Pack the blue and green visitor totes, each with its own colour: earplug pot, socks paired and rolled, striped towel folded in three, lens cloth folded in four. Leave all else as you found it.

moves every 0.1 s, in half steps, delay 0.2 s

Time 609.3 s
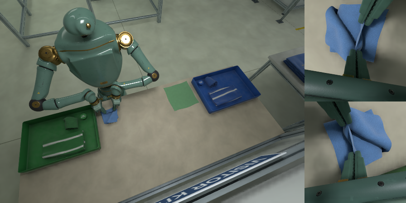C563 R412765358534591478531467411002e328701343 L427765364478587456459533585001e508712414

R494516511 L496516512
R497510508 L497510508
L498504503
R499502502
hold
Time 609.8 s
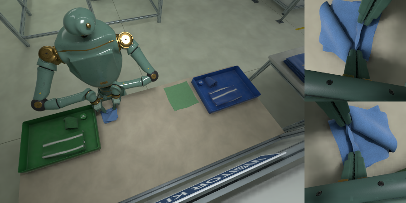C563 R411769360534591477532466411002e327704345 L426769367478587455459533585001e507715416

hold
R499498502502500501514
R499498502504500501507
R498500503506500502500
R498500506508500503507
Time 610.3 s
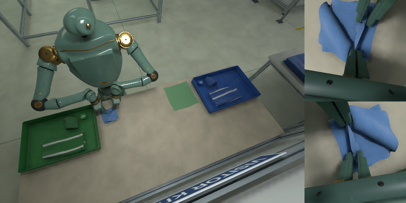C563 R411769361534591478532467411014e327704345 L426769367478587455459533585001e506715416

R498500506508498503500
R498500506509498505508
R494500511509500505500
R493498515510500503500
R489498521510498503500
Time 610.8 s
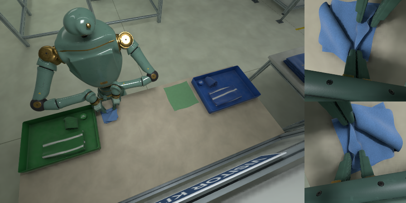C563 R410769362531594485533475409018e327703344 L426769367478587455459533585001e506715416

R487494523509498505500
R488484519508498503500
R491470508508498503500
R492458494508500503500
R496452482505498504496e499454482
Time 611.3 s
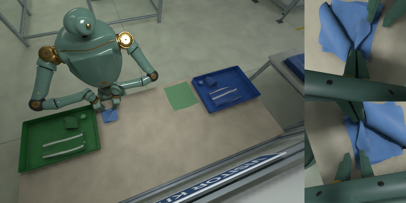C563 R407767367529595493535483408018e326701343 L426769367478587455459533585001e506715416

R508462466508496506500
R521476450511494509496
R530486438513492510500
R532490432511490511500
R534490430511490511500
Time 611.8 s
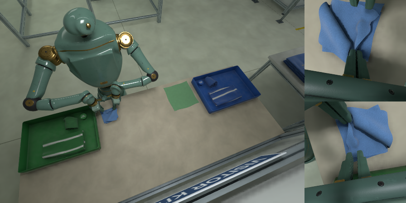C563 R409758358524597501539492408010e327691339 L426769367478587455459533585001e506715416

R535492431511492511497
R534494436511492509500
R534498443511492509497
R531510456510492507500
R530518468508494506500
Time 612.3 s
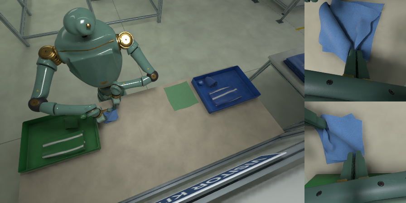C563 R418757340513598513546506412000e339687336 L426769367478587455459533585001e506715416

R526526479506496502500
R522530484504496501500
R512538494503498502500
R504540501
R499536504
